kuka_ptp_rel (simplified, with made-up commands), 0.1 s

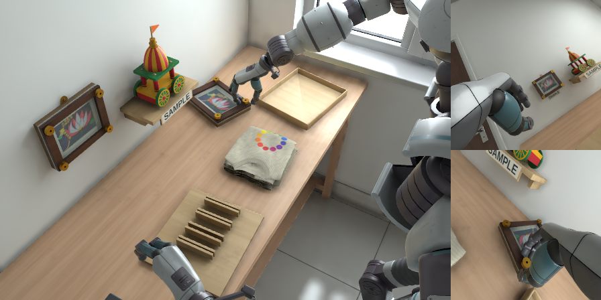R joints 112 58 -121 93 66 -26 33, 766 -358 52, 0 -1 -100, 94 33 -1, 36, tips 21 30 153, 34 86 155, 9 86 154. L joints 123 112 -130 129 -81 -20 150, 534 472 247, 75 -15 -64, -63 13 -77, 24, tips 21 -35 153, 30 -80 155, 6 -80 155. Torso joints 490. Base. Camera 115 820 1112, 38 -60 -71, -85 -53 -1

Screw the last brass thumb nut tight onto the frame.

R: PTP_REL {A1 0.04, A2 -0.15, A3 -0.17, A4 -1.30, A5 8.81, A6 0.88, A7 -11.52}
L: GRIP(24.3)
